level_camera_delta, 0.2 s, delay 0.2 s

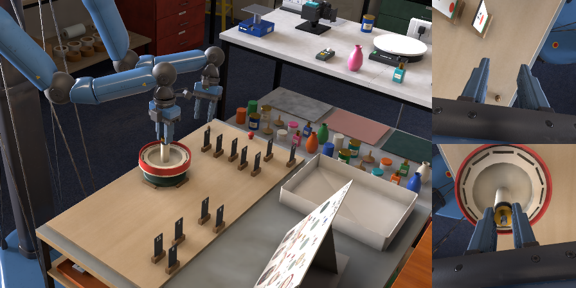R -114 905 1433, 1 100 0, 75 -1 -66, 25. L 8 963 1680, -12 94 -32, -93 0 37, 41. Base. Camera 1066, 3 54 84, 100 -6 0

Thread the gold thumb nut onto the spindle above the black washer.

R500501501501564500476 L500500500 B500500500
